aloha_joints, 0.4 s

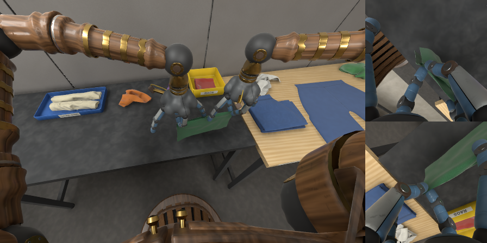R joints 74 106 -90 136 101 -79 50, 476 -309 159, 0 0 -100, 98 20 0, 0, tips 0 -8 179, 116 0 177, 1 10 179, -115 0 177. L joints 19 107 -94 123 -78 78 114, 460 -62 158, 1 0 -100, 98 20 1, 0, tips 0 9 180, 116 0 177, 0 -10 180, -115 0 177. Torso joints 266. Base. Head -10 54. Camera 108 -15 651, 58 -10 -81, -17 -99 0
[0.338, 1.864, -1.636, 2.151, -1.365, 1.361, 1.985, 0.00, 0.000, 0.009, 0.180, 0.116, 0.000, 0.177, 0.000, -0.010, 0.180, -0.115, 0.000, 0.177, 1.289, 1.850, -1.569, 2.376, 1.762, -1.372, 0.865, 0.00, 0.000, -0.008, 0.179, 0.116, 0.000, 0.177, 0.001, 0.010, 0.179, -0.115, 0.000, 0.177, 0.266, 0.000, 0.000, 0.000, -0.172, 0.942]

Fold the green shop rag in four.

[0.335, 1.820, -1.683, 2.129, -1.389, 1.338, 1.959, 0.00, 0.000, -0.006, 0.171, 0.115, 0.000, 0.177, 0.000, 0.011, 0.167, -0.116, 0.000, 0.177, 1.252, 1.814, -1.638, 2.349, 1.724, -1.374, 0.866, 0.00, 0.000, 0.005, 0.171, 0.116, 0.000, 0.177, 0.000, -0.008, 0.168, -0.115, 0.000, 0.177, 0.266, 0.000, 0.000, 0.000, -0.172, 0.942]
